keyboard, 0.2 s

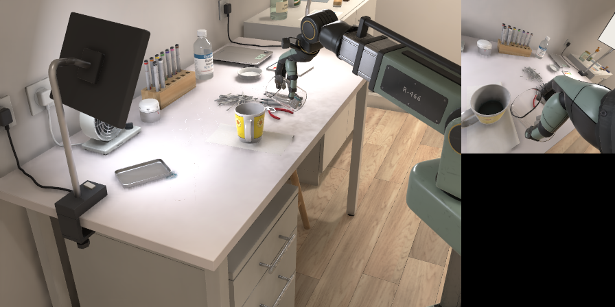R 134 550 1355, -12 99 -4, -30 0 96, 64, tips 15 6 125, 21 85 125, 4 85 125, -12 80 122. Camera 687, -2 48 87, 100 3 0

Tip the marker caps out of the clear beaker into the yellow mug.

> a14 r5 s3 i3 l10 x15
